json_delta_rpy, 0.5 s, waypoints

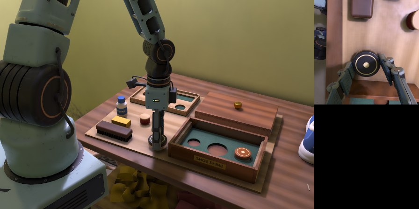R 390 35 39, -1 0 -100, 80 60 -1, 56. Base. Camera -156 -484 592, 62 60 -50, 69 -72 0

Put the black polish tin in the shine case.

{"arm": {"position": {"x": 1.5, "y": -2.4, "z": 34.2}, "grip": 0.34}}
